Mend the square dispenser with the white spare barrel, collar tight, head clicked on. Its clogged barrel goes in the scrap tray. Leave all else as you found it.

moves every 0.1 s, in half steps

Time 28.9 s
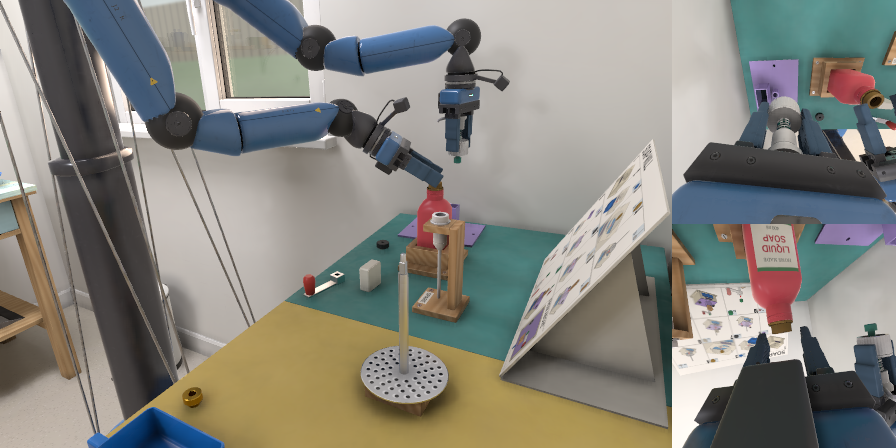C520 R550562474582554483520500598045e430523449 L567554507500600500433500426042e490496526

R499508501500500500494
hold
hold
R499500499500500500494
hold
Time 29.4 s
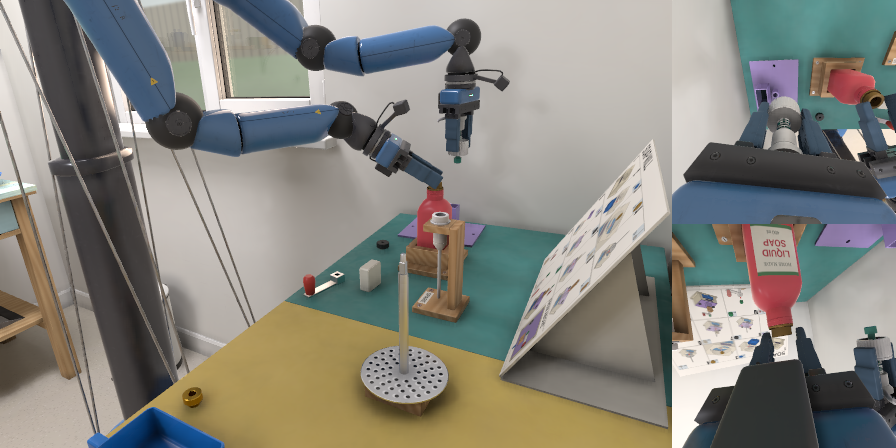C520 R550563474582554483520500598033e430523449 L568554507500600500433500426042e490496526

R500498500500500500494
hold
R500500500500500500494
hold
hold
R499498499
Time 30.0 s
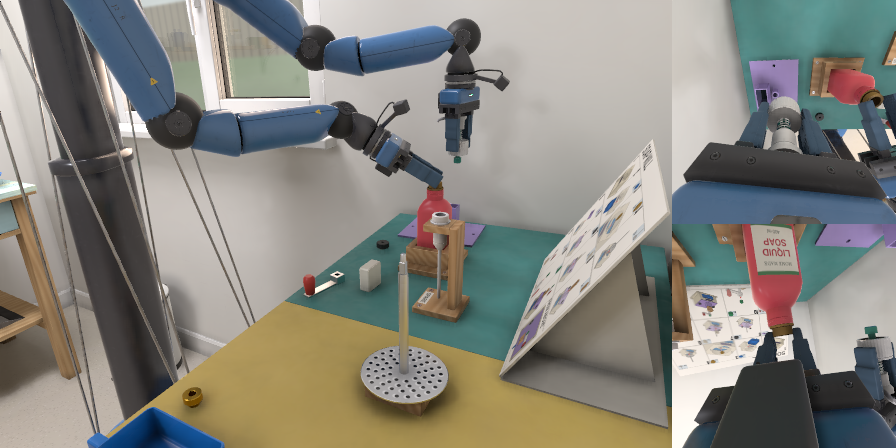C520 R550563474582554483520500598026e430523449 L567554507500600500433500426042e490496526

R499484499501500501494
R500464500
R499444501
R499426501
R500406500
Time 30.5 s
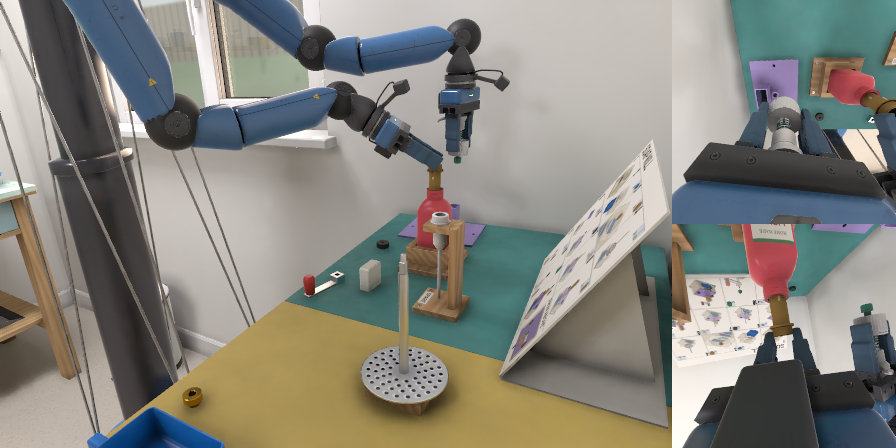C520 R550554474582555484519500598025e430523449 L568554507500600500433500426042e490496526

R500390500
R500394500
R501408499
R498436489506504500500
R490464474514510504500
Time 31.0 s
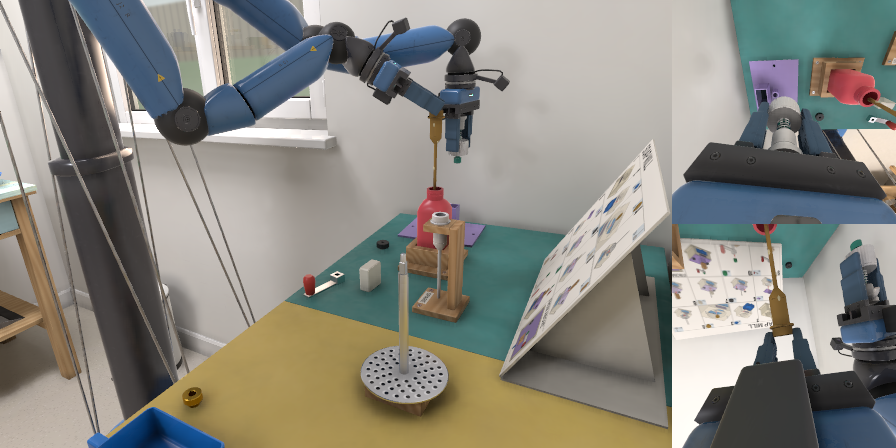C520 R550526473582555484520498598025e434521451 L568554507500600500433500426042e490496526

R480488451522518507500
R472502426532528509500
R464508406542536511500
R459510394546542510500
R458512390546546507500
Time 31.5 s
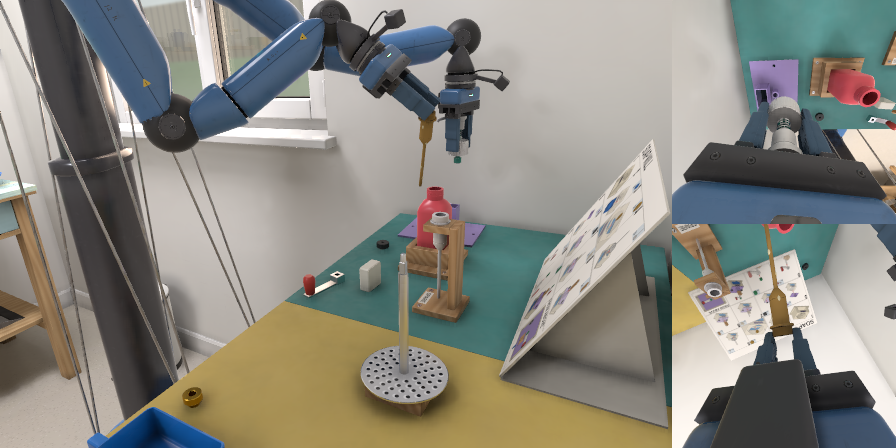C520 R541526452573567483547470583025e430523444 L568554507500600500433500426042e490496526

R460514389544548504500
R461512390541550501500
R461512390540550499500
R461514387539550495500
R462516389536550492500
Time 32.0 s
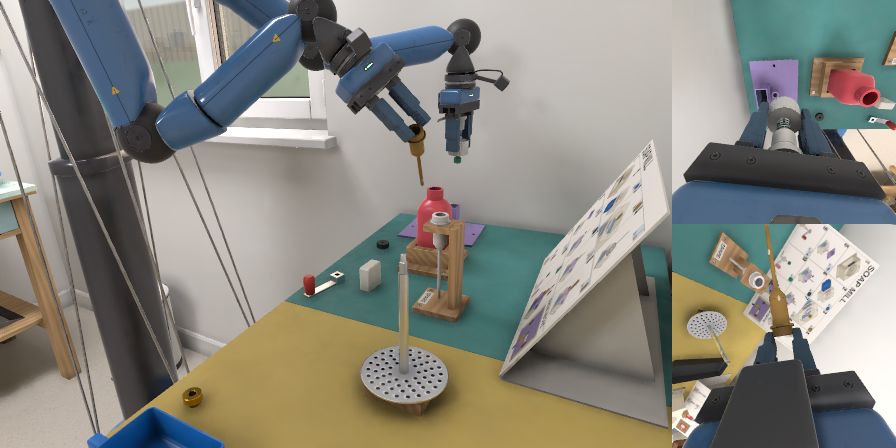C520 R530530422564574480575444535025e422526436 L568554507500600500433500426042e490496526

R462518389536550489500
R462518389536550486500
R464520390535550482500
R465524392535550479500
R464530393537550478500
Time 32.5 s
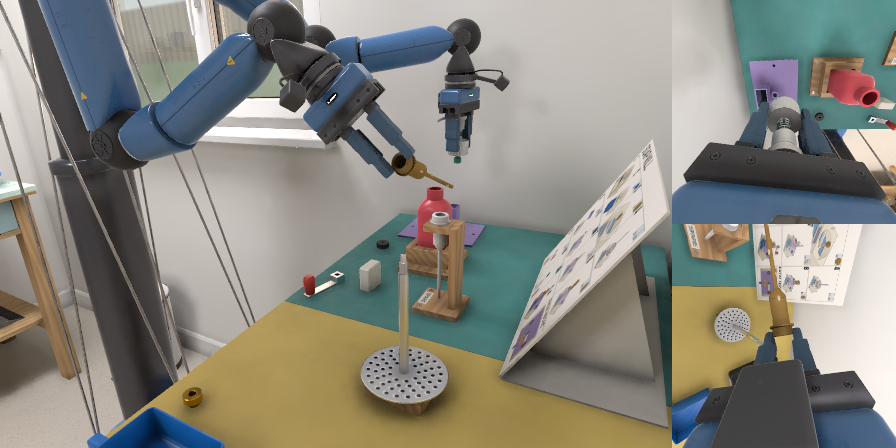C520 R519535391565572475568431477025e414527432 L567554507500600500433500426042e490496526

R463534396537548478500
R465540397538548477500
R463546399541548477500
R462554403541546480500
R461560409543546483500
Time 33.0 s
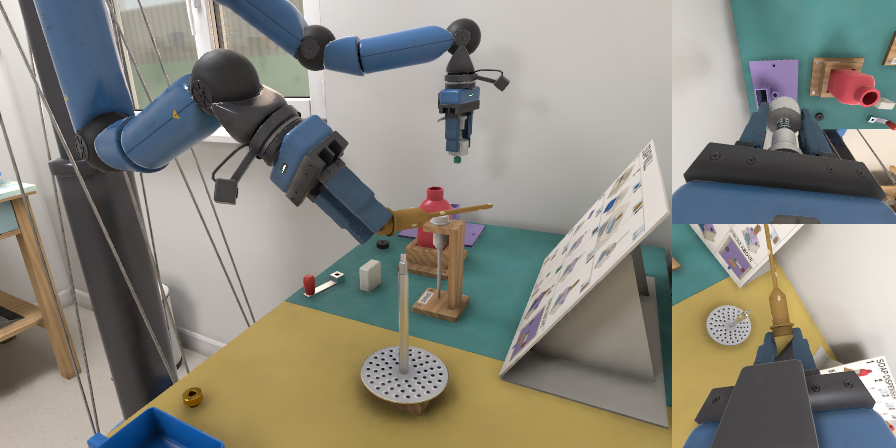C520 R509548363568568472531439427025e410527430 L567554507500600500433500426042e490496526

R460568413545546487500
R458572417544546493500
R458576423545548500500
R456582427547550504500
R456584430545550511500
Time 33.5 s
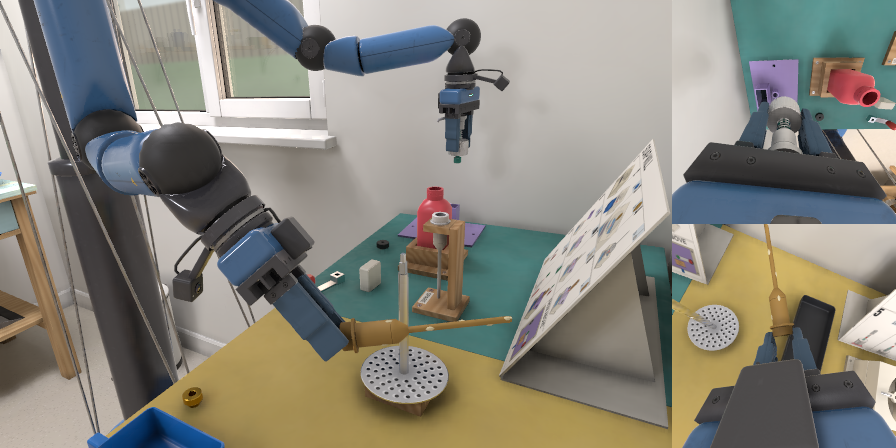C520 R497568341560576473487476404025e414526421 L567554507500600500433500426042e490496526

R456582435542550517500
R459572445534546518500
R467562460526536517500
R479548476515522514500
R491534490505510506500
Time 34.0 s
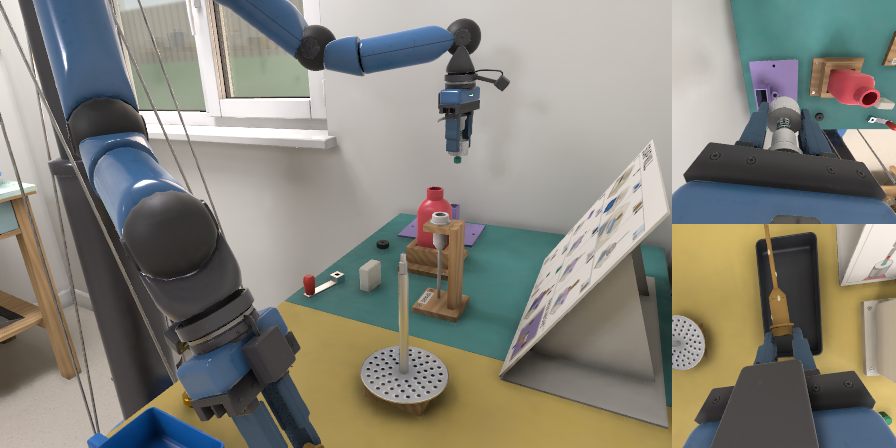C520 R487588327539589479453500412025e422521406 L568554507500600501433500426042e490496526

R497516497501504501500
R499504501
hold
hold
R499512496500496500500
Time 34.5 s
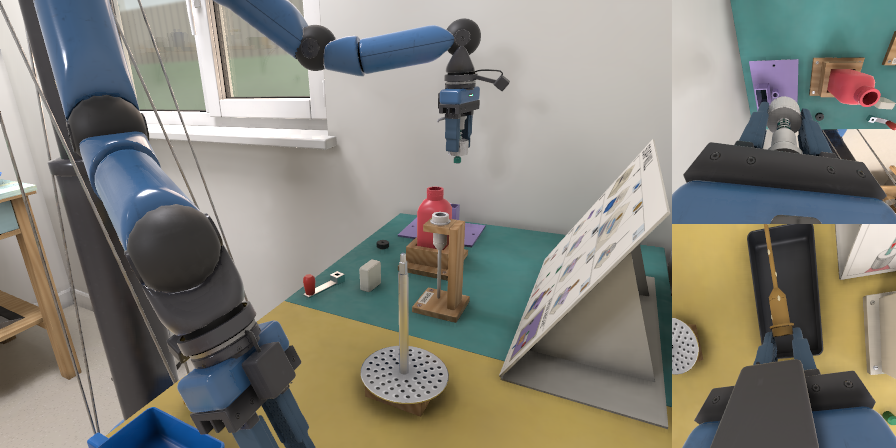C520 R487590327538590479452500412025e423520405 L567554507500600500433500426042e490496526

R498528489500494500500
R498540489500494500500
R499546493
R497542497
R499530499
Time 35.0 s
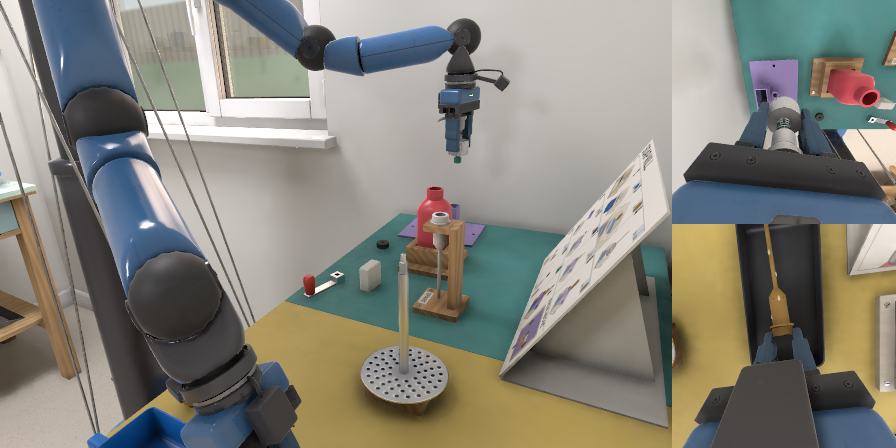C520 R487601325539590481455500411025e425517400 L568554507500600501433500426042e490496526

R499522501
R499518501500500500513
R499510501
R500502500
hold
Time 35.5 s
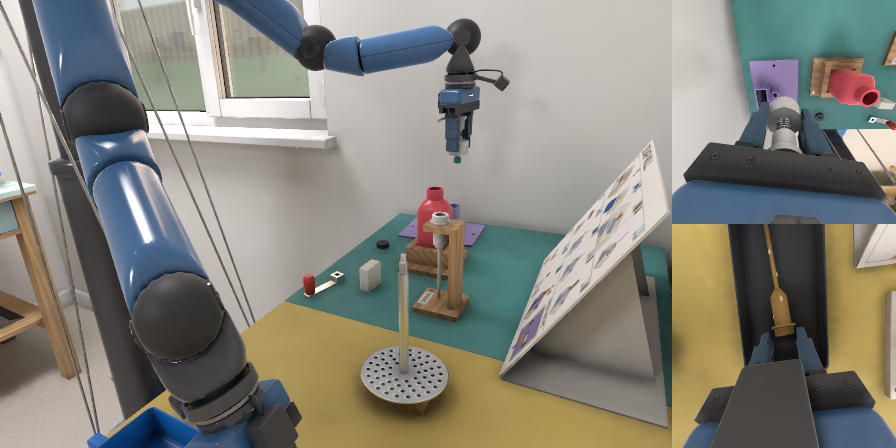C520 R486605325539590481455500411039e426516397 L567554507500600500433500426042e490496526

hold
hold
R500484500
R500468500
R499452501
